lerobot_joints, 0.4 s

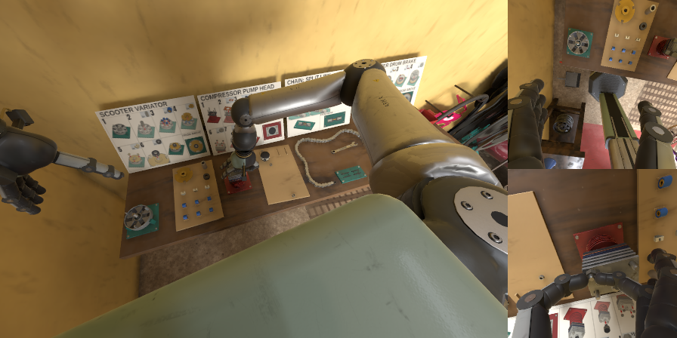R joints 86 34 -104 108 -72 -15 88, 494 -136 130, 13 3 -99, 26 96 6, 7, tips 0 -14 128, 23 85 141, 0 11 131, -23 87 141. L joints 152 45 -130 126 -73 37 -109, 415 250 422, 0 0 -100, 0 -100 0, 126, tips 0 76 145, 23 -74 147, 0 -74 147, -23 -74 147. Torso joints 866. Base. Head -23 57. Camera 119 -27 740, 50 -21 -84, -39 -92 0
{"right_j1.pos": 85.9, "right_j2.pos": 34.1, "right_j3.pos": -103.9, "right_j4.pos": 108.4, "right_j5.pos": -71.8, "right_j6.pos": -15.0, "right_j7.pos": 88.4, "right_grip.pos": 6, "right_thumb_x.pos": 0.0, "right_thumb_y.pos": -14.3, "right_thumb_z.pos": 128.5, "right_index_x.pos": 23.0, "right_index_y.pos": 84.7, "right_index_z.pos": 141.4, "right_middle_x.pos": 0.0, "right_middle_y.pos": 10.6, "right_middle_z.pos": 130.6, "right_ring_x.pos": -23.0, "right_ring_y.pos": 87.0, "right_ring_z.pos": 141.4, "left_j1.pos": 151.9, "left_j2.pos": 45.3, "left_j3.pos": -130.2, "left_j4.pos": 126.3, "left_j5.pos": -73.5, "left_j6.pos": 37.2, "left_j7.pos": -108.7, "left_grip.pos": 100, "left_thumb_x.pos": 0.0, "left_thumb_y.pos": 75.7, "left_thumb_z.pos": 144.9, "left_index_x.pos": 23.0, "left_index_y.pos": -74.0, "left_index_z.pos": 146.6, "left_middle_x.pos": 0.0, "left_middle_y.pos": -74.0, "left_middle_z.pos": 146.6, "left_ring_x.pos": -23.0, "left_ring_y.pos": -74.0, "left_ring_z.pos": 146.6, "t1.pos": 866.4, "forward.pos": 0.0, "left.pos": 0.0, "turn_left.pos": 0.0, "pan.pos": -22.9, "tilt.pos": 56.9}

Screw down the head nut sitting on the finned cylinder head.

{"right_j1.pos": 88.9, "right_j2.pos": 33.3, "right_j3.pos": -107.9, "right_j4.pos": 109.4, "right_j5.pos": -69.4, "right_j6.pos": -14.2, "right_j7.pos": 54.2, "right_grip.pos": 9, "right_thumb_x.pos": 0.0, "right_thumb_y.pos": -16.4, "right_thumb_z.pos": 128.6, "right_index_x.pos": 23.0, "right_index_y.pos": 87.9, "right_index_z.pos": 139.4, "right_middle_x.pos": 0.0, "right_middle_y.pos": 13.0, "right_middle_z.pos": 130.4, "right_ring_x.pos": -23.0, "right_ring_y.pos": 88.2, "right_ring_z.pos": 140.8, "left_j1.pos": 152.0, "left_j2.pos": 45.3, "left_j3.pos": -130.2, "left_j4.pos": 126.2, "left_j5.pos": -73.6, "left_j6.pos": 37.3, "left_j7.pos": -108.8, "left_grip.pos": 100, "left_thumb_x.pos": 0.0, "left_thumb_y.pos": 75.7, "left_thumb_z.pos": 144.9, "left_index_x.pos": 23.0, "left_index_y.pos": -74.0, "left_index_z.pos": 146.6, "left_middle_x.pos": 0.0, "left_middle_y.pos": -74.0, "left_middle_z.pos": 146.6, "left_ring_x.pos": -23.0, "left_ring_y.pos": -74.0, "left_ring_z.pos": 146.6, "t1.pos": 865.7, "forward.pos": 0.0, "left.pos": -0.1, "turn_left.pos": 0.0, "pan.pos": -22.8, "tilt.pos": 56.8}
